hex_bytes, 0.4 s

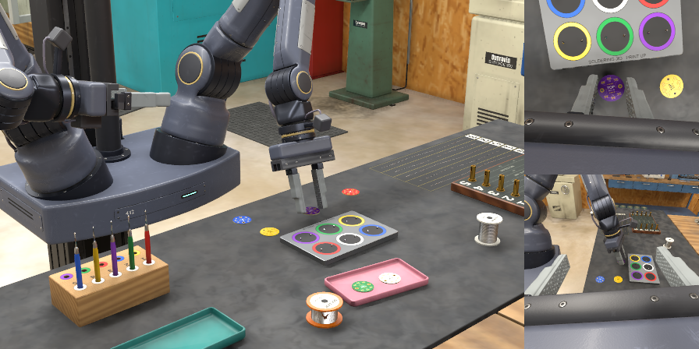R -194 364 1251, 74 19 64, 67 -14 -73, 110. L 86 622 1416, 18 92 -35, -89 0 -45, 34. Camera 657, 0 37 93, 100 1 0

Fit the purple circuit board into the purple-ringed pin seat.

800800800800800800000ACB9FD8BC7A77F58DDD59
